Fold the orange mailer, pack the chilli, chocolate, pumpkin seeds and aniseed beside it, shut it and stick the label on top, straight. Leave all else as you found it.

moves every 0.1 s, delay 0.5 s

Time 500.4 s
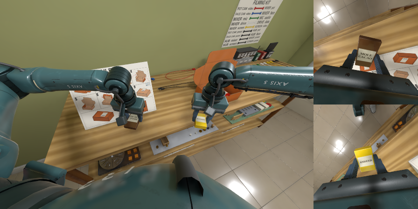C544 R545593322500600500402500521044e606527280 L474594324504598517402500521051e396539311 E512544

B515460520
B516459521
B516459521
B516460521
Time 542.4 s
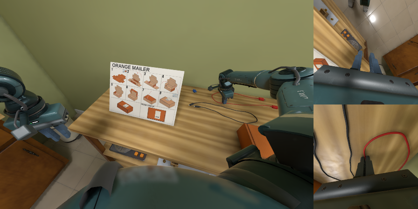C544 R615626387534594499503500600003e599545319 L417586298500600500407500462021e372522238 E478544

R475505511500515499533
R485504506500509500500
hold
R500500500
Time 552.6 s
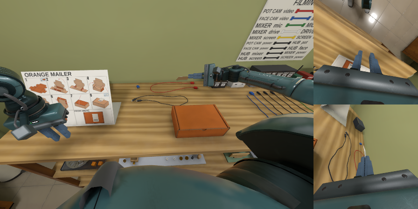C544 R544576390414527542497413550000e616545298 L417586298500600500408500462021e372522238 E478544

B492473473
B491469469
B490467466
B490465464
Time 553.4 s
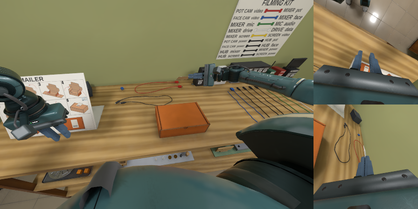C544 R544576390414528542497413550000e617545298 L417586298500600500407500462021e373522238 E478544

B491471470
B492475474
B494479478
B496484483
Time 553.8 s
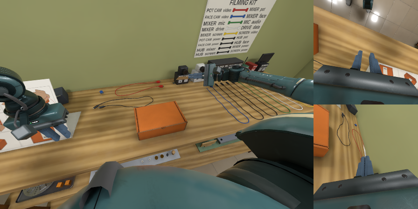C544 R544576390414528542497413550000e617545298 L417586298500600500407500462021e372522238 E478544

B497490489
B499495495
hold
hold
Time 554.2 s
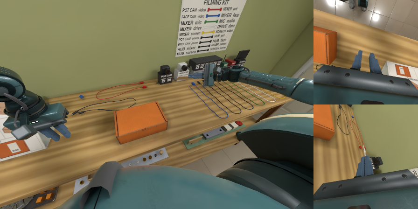C544 R544576390414527542497413550000e616545298 L417586298500600500408500462021e372522238 E478544

hold
hold
R482501486500498500500
R464502473500495500500
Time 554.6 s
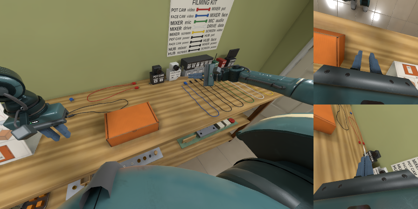C544 R544576390414527542497413550000e616545298 L417586298500600500408500462021e372522238 E478544

R456502467500494500500
R457501468500495500500
R457502468500494500500
R457502468500494501500
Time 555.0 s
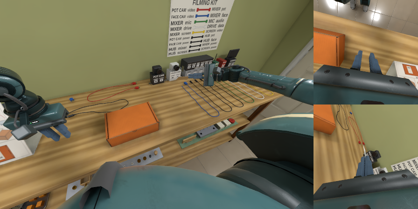C544 R543576390414528542497413550000e617545297 L417586298500600500407500462021e372522238 E478544

R457501468500494501500
R457501468500494500500
R457501468500494500500
R457502468500494500500
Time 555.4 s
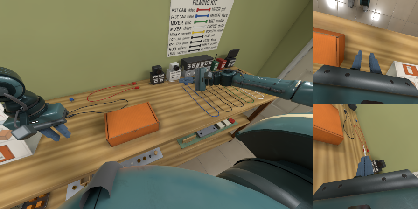C544 R525577376411528535493413549000e617545297 L417586298500600500408500462021e372522238 E478544

R457502468500494500500e486499520
R457501468500494501500
R457501468500495501500
R457502468499495500500
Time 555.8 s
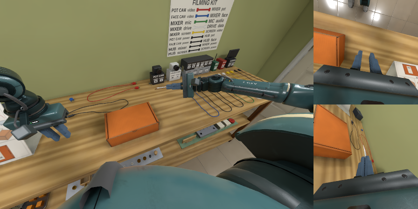C544 R506578362408527527488413549000e614548302 L417586298500600500408500462021e372522238 E478544

R457501468500494500500
R461502470500494500500
R476502481
hold
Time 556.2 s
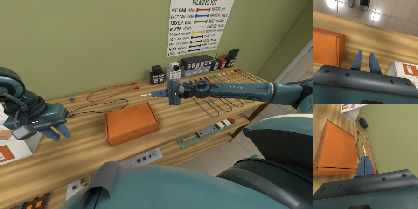C544 R490578350406527520485413547000e609548308 L417586298500600500407500462021e372522238 E478544

hold
R501500500
hold
R500503500 L501501503
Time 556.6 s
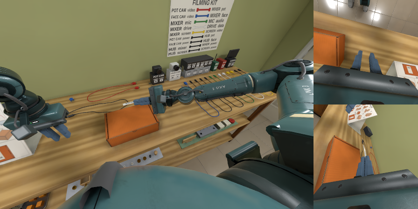C544 R471579336404527512481413546000e595539322 L417586298500600500408500462021e373522238 E478544

R501517498 L511504520
R502532496 L522507539
R504534493499499500500 L528510549
R505527490498499499500 L528510550
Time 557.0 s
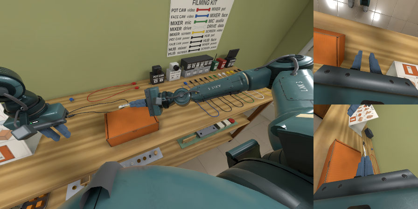C544 R469580334404527511481413546000e592538323 L417586298500600500407500462021e372522238 E478544

R505522489498500499500 L527509549
R503520491498500499500 L527509548e536504543
R503518495497500499500 L531510546
R502516496496500498500 L535511543
